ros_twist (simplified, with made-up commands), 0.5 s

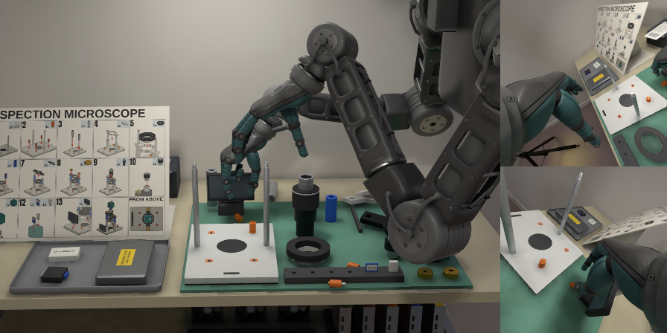R 443 -306 84, -1 7 -100, 95 33 1, 17, tips 15 25 124, 15 70 126, 6 43 74, -10 40 66. L 386 -49 269, 0 0 -100, -100 0 0, 96, tips 15 12 123, 21 -106 124, 4 -106 125, -13 -107 122. Base. Camera 443 1196 701, -1 -94 -35, -100 2 -1

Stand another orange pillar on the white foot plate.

right_twist: {linear: {x: 0.002, y: -0.005, z: -0.039}, angular: {x: -0.07, y: -0.02, z: 0.03}}
right_gripper: {position: 0.017}
right_thumb: {thumb_x: 0.000, thumb_y: 0.000, thumb_z: 0.000}
right_index: {index_x: 0.000, index_y: 0.000, index_z: 0.000}
right_middle: {middle_x: 0.000, middle_y: 0.000, middle_z: 0.000}
right_ring: {ring_x: 0.000, ring_y: 0.000, ring_z: 0.000}
left_twist: {linear: {x: 0.000, y: 0.000, z: 0.000}, angular: {x: 0.00, y: 0.00, z: 0.00}}
left_gripper: {position: 0.096}
left_thumb: {thumb_x: 0.000, thumb_y: 0.000, thumb_z: 0.000}
left_index: {index_x: 0.000, index_y: 0.000, index_z: 0.000}
left_middle: {middle_x: 0.000, middle_y: 0.000, middle_z: 0.000}
left_ring: {ring_x: 0.000, ring_y: 0.000, ring_z: 0.000}
cmd_vel: {linear: {x: 0.000, y: 0.000}, angular: {z: 0.000}}
